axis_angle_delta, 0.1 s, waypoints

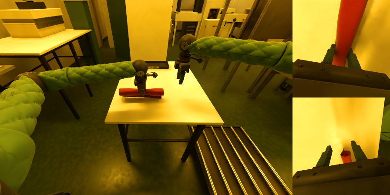R 786 -68 166, 0 0 -100, -98 -19 0, 54. L 742 156 73, 30 -2 -95, -94 -19 -29, 33. Base. Camera 147 18 534, 75 15 -64, 19 -98 0

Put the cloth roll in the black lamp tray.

right position: 0.0 0.0 0.1
left position: 0.0 -0.1 2.2; rotation: 0.98 0.00 0.20 0.4; gripper: 2.3
